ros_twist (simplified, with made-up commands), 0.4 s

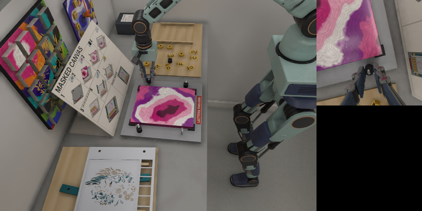R 615 28 61, 0 0 -100, 100 -2 0, 21. Base. Camera 446 759 799, 11 -61 -78, -99 -11 -6

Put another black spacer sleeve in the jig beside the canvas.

twist: {linear: {x: -0.001, y: 0.002, z: -0.022}, angular: {x: 0.00, y: 0.00, z: 0.00}}
gripper: {position: 0.013}
cmd_vel: {linear: {x: 0.000, y: 0.000}, angular: {z: 0.000}}
